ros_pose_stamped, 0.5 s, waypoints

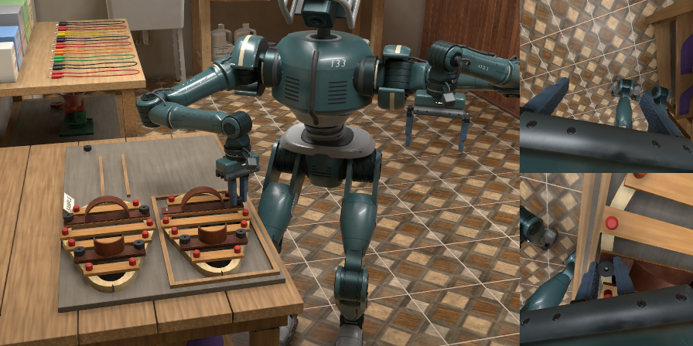R 385 -145 60, 1 1 -100, 82 -57 0, 23. L 380 342 274, 0 0 -100, 0 -100 0, 110. Base. Camera 1920 356 855, -88 -25 -41, -28 96 0
right_pose: {position: {x: 0.3846, y: -0.1445, z: 0.0605}, orientation: {x: -0.885, y: -0.465, z: -0.005, w: 0.002}}
right_gripper: {position: 0.0231}
left_pose: {position: {x: 0.3802, y: 0.3424, z: 0.2740}, orientation: {x: 1.000, y: 0.000, z: 0.002, w: 0.001}}
left_gripper: {position: 0.1100}
base: {forward: 0.0000, left: 0.0000, turn_left: 0.000}

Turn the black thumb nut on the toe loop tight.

right_pose: {position: {x: 0.3847, y: -0.1439, z: 0.0607}, orientation: {x: -0.999, y: 0.051, z: 0.000, w: 0.006}}
right_gripper: {position: 0.0000}
left_pose: {position: {x: 0.3800, y: 0.3423, z: 0.2741}, orientation: {x: 1.000, y: 0.000, z: 0.000, w: 0.000}}
base: {forward: -0.0002, left: -0.0004, turn_left: 0.001}
